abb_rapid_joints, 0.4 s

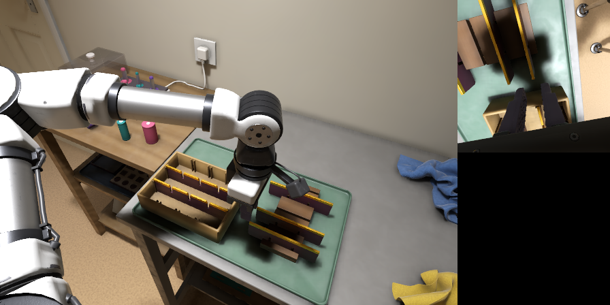R joints -44 107 83 127 72 85 22, 581 -145 102, 0 0 -100, -96 28 0, 22. Torso joints 552. Camera 253 -158 575, 70 12 -70, 18 -98 1
MoveAbsJ [-43.5,107.2,82.5,127.5,71.8,85.2,21.6], vmax, fine, tool0;
g_MoveTo 21.6;
Set_torso [552.3];

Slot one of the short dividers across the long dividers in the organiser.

MoveAbsJ [-30.9,108.0,86.2,125.6,73.1,82.2,11.9], vmax, fine, tool0;
